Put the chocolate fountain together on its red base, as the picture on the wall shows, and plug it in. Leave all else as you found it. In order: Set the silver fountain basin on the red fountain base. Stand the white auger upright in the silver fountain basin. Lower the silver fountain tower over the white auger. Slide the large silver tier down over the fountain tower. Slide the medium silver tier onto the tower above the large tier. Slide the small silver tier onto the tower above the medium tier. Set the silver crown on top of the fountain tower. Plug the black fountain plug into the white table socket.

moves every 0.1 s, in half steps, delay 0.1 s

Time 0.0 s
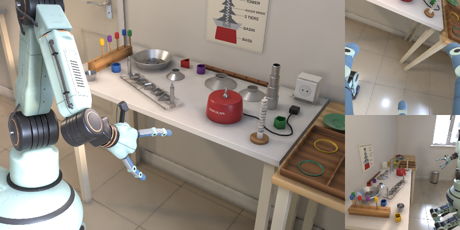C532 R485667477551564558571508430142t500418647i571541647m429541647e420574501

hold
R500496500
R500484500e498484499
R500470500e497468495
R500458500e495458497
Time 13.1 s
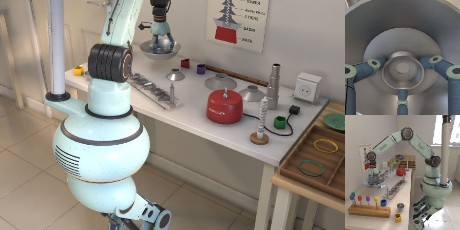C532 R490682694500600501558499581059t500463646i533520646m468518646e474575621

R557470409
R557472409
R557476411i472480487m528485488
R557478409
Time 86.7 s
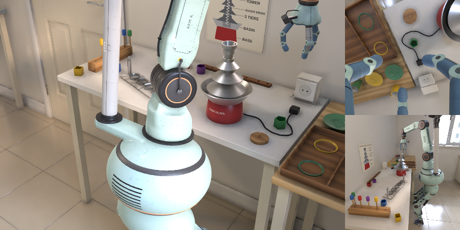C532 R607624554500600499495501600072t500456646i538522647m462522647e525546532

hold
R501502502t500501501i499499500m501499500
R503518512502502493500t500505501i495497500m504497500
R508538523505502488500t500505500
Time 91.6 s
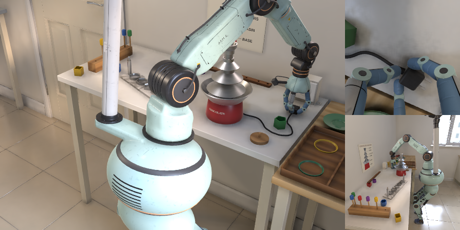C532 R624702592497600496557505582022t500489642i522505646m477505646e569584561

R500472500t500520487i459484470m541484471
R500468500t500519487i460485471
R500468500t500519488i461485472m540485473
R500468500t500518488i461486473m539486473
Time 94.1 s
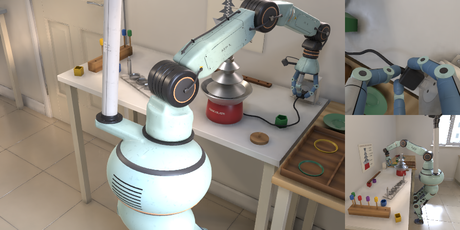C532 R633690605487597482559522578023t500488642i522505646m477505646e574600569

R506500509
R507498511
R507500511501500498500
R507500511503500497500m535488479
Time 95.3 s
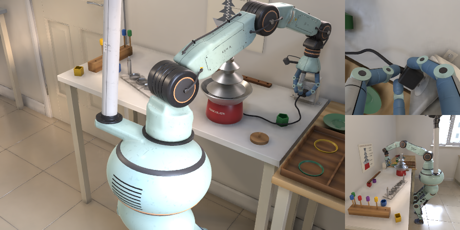C532 R635690608489598485560519578023t500487643i523504646m477504646e575603570

R500498500t500504498i490497497m509497497
R501498502503500497500t500499500i501500500m499500500
R500498500507500496500t500496500i503501500m498502500
R499498498509500494500t500495500i504503499m496503499
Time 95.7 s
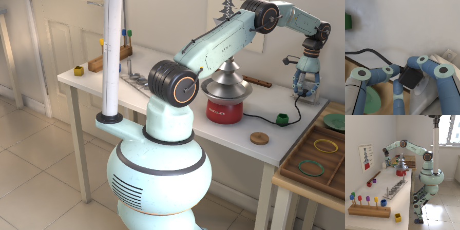C532 R635690609490599487560516579027t500486643i524504647m475504646e575601569

R499500498511500493500t500486502i506508499m494508499
R499500498512500491500t500487503i503510500m496510500
R496502493512500491500t500489503i501508501m499507501
R491500488512498491500i499505501m502504501
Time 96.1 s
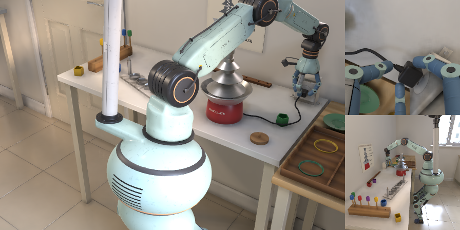C532 R635690608496600495560506580044t500473645i529512646m471513646e572594567

R489500482514498490500t500497501
R489502480516498490500t500497501m501501500
R487502483514498490500
R490500486510498491500
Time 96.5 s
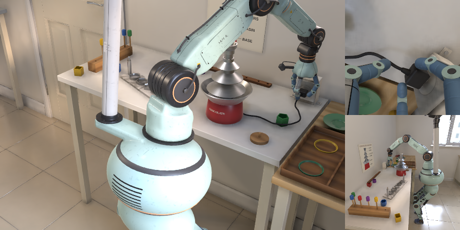C532 R633691605504600506559493580047t500469647i528515647m472515647e569584562

R496500493507498494500t500498500
Rt500499500
hold
Rt500507500i494497500m505498500
Rt500513500i489494500m510495500
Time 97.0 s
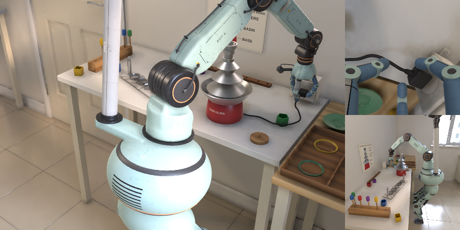C532 R632691604507599510558488581048t500468647i528515647m472515646e566580560

Rt500513500i489494500m510494500
Rt500505498i494497498m505497498
Rt500518492i480489489m520489490
Rt500509497i493496497m507496498
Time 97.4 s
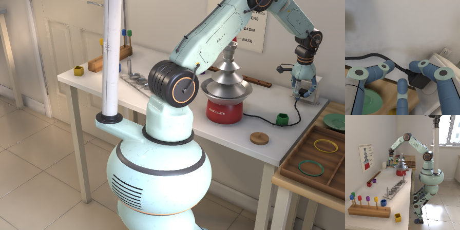C532 R632691604507599510558488581027t500477648i518510647m481511646e566580560

Rt500519491i480489488m519489489
Rt500496503i508505505m493504505
Rt500494503
R504504507i510506506
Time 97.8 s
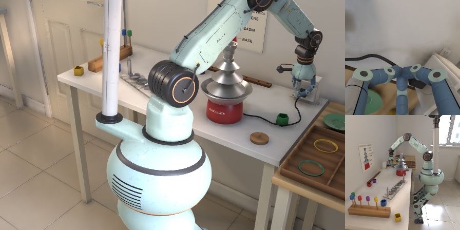C532 R632691604507599510558488581000t500490642i506503640m493503641e566580560

R507506513t500494503i506504503
R510506516t500495503
R513504519t500495502i503505502
R516504523i504507503m498506502
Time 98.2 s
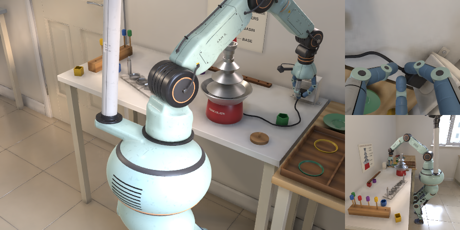C532 R633691605507599510558488581015t500482647i514503644m486504645e567582561

R519504526t500498501i505508504m497507503
R520502530i506512505m497512504
R523502531t500503500i506516506m496516505
R520504528t500505499i507520507m496519505
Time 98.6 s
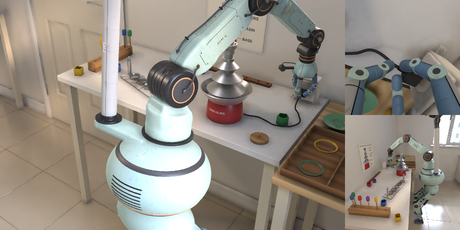C532 R634691607506599509558489581020t500476649i514495643m486497644e568584562

Rt500506498i507521506m495520504
Rt500508498i508524507m495522505
Rt500509497i508526507m495524505
R511506520t500509497i509528507m494525505
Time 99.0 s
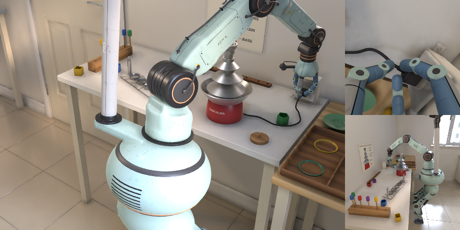C532 R635690608506599509558489581020t500477649i514496643m485498644e569585563

R504504509t500510496i510529506m494526504
R497498497t500505496i514532505m489529503
R488484487503500495500t500489497i528537501m476532500
R481468476504500491500t500479499i531539498m472532498
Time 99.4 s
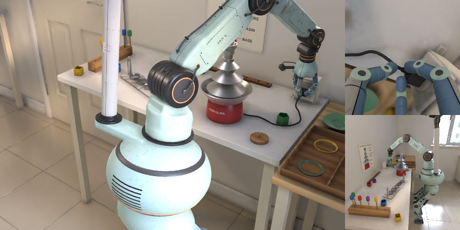C532 R634690606506599509558489581019t500483646i516506646m484509646e568583562

R477442469507502486500t500480501i526529494m476525496
R471426462508502481500t500490502i502495499m496496500
R472420464507500480500i490483501m506484501
R473426468506500482500i487481502m511483502
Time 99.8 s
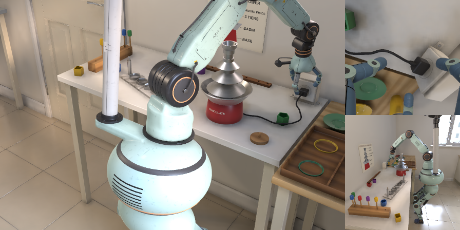C532 R629679600516598514557479580088t500463646i545541645m457538645e558569555

R481442476505502486500i492487500m507489500
R487460483504500491500i497492500
R494480491503500495500
R499492496
